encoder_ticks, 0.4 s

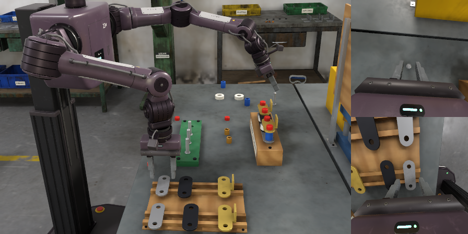R joints 113 62 -130 104 -69 6 29, 455 -342 60, 0 0 -100, -98 -17 0, 51. L joints 92 33 -111 43 -51 5 -64, 750 378 89, 46 7 -88, 16 -99 0, 32. Torso joints 714. Base. Camera 769 -1267 684, -25 87 -41, 96 26 -4
3339,2750,572,3227,1265,2118,2381,51,3096,2423,781,2539,1471,2100,1317,32,714,0,0,2048

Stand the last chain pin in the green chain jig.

3338,2750,572,3227,1265,2119,2381,51,3078,2414,780,2523,1486,2102,1315,32,714,0,0,2048
